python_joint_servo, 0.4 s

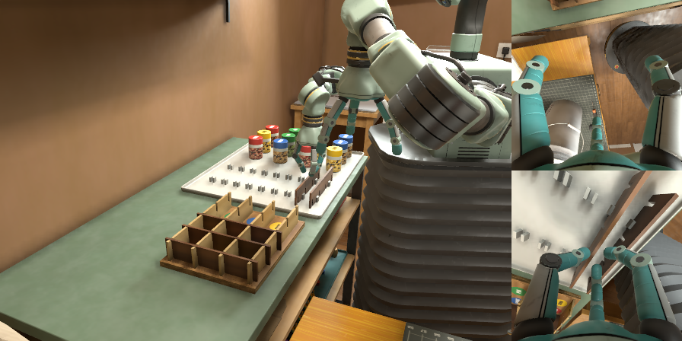R joints 76 51 -85 133 -138 111 66, 362 -208 79, 0 0 -100, -94 35 0, 24, tips 0 -20 147, 18 10 146, -17 10 147. L joints 109 57 -69 133 -109 139 -60, 303 256 328, 0 0 -100, 0 -100 0, 142, tips 0 82 147, 71 -41 147, -71 -41 147. Torso joints 353. Base. Camera 444 1089 594, 7 -93 -37, -100 -7 0
right.servo_j([1.319, 0.883, -1.487, 2.318, -2.402, 1.941, 1.153])
right.gripper.move(0.024)
right.move_thumb(0.000, -0.020, 0.147)
right.move_index(0.018, 0.010, 0.146)
right.move_middle(-0.017, 0.010, 0.147)
left.servo_j([1.910, 1.002, -1.200, 2.318, -1.898, 2.431, -1.049])
left.gripper.move(0.142)
left.move_thumb(0.000, 0.082, 0.147)
left.move_index(0.071, -0.041, 0.147)
left.move_middle(-0.071, -0.041, 0.147)
torso.move(0.353)
base.move(0.000, 0.000, 0.000)

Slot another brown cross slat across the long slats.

right.servo_j([1.239, 0.877, -1.523, 2.287, -2.474, 1.880, 1.166])
right.gripper.move(0.011)
right.move_thumb(0.000, -0.012, 0.147)
right.move_index(0.012, 0.007, 0.147)
right.move_middle(-0.010, 0.006, 0.147)
